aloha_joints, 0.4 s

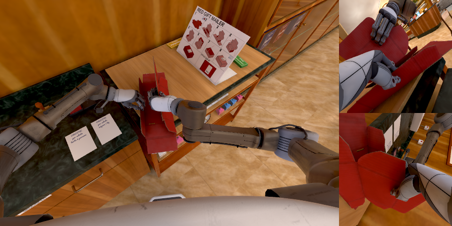R joints 30 37 -68 117 -20 -40 -16, 581 -1 186, 94 3 -33, -7 99 -9, 0, tips 17 44 134, 25 57 135, 7 57 134, -11 57 130. L joints 37 38 -43 83 112 -57 -77, 601 94 64, 2 -45 -89, 6 89 -44, 0, tips 17 -42 133, 25 -55 135, 7 -54 135, -11 -54 132. Torso joints 913. Base. Head -6 56. Camera 125 -4 712, 55 -6 -83, -10 -100 0
[0.646, 0.670, -0.759, 1.453, 1.950, -0.989, -1.337, 0.00, 0.017, -0.042, 0.133, 0.025, -0.055, 0.135, 0.007, -0.054, 0.135, -0.011, -0.054, 0.132, 0.519, 0.638, -1.186, 2.038, -0.347, -0.705, -0.284, 0.00, 0.017, 0.044, 0.134, 0.025, 0.057, 0.135, 0.007, 0.057, 0.134, -0.011, 0.057, 0.130, 0.913, 0.000, 0.000, 0.000, -0.097, 0.979]

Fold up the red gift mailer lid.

[0.641, 0.665, -0.761, 1.448, 1.948, -0.985, -1.342, 0.00, 0.021, -0.081, 0.111, 0.020, -0.032, 0.122, 0.005, -0.040, 0.127, -0.011, -0.045, 0.127, 0.558, 0.867, -1.182, 2.159, -0.250, -0.678, -0.282, 0.00, 0.023, 0.086, 0.109, 0.019, 0.031, 0.121, 0.006, 0.045, 0.128, -0.011, 0.054, 0.129, 0.914, 0.000, 0.000, 0.000, -0.097, 0.979]
